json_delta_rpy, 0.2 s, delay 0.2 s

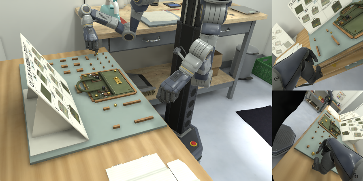R 303 -375 29, 1 3 -100, 35 94 3, 12, tips 18 28 106, 17 66 108, 6 44 74, -10 40 66, -21 39 60. L 417 270 71, -1 1 -100, -97 26 1, 6, tips 18 -31 107, 18 -62 108, 7 -44 74, -9 -40 66, -21 -39 60. Base. Camera 1077 736 640, -60 -58 -55, -72 70 4

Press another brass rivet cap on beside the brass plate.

{"right": {"position": {"x": 0.5, "y": 0.4, "z": -0.4}}}
